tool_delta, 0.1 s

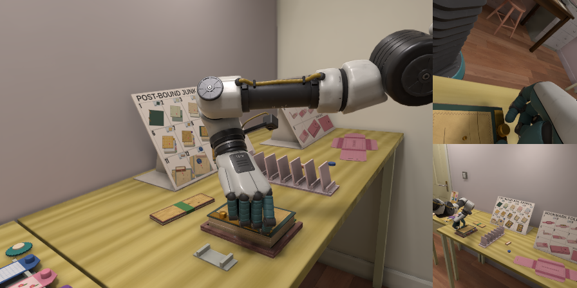R 53 278 468, 0 100 -1, 34 -1 -94, 13, tips 17 27 106, 17 67 108, 6 43 74, -10 40 66, -21 40 60. Base. Camera 1092, -1 25 97, 100 5 0

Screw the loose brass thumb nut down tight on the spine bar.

R501500501501500497501t500500500i500500500m500500500l500500500 B500500500
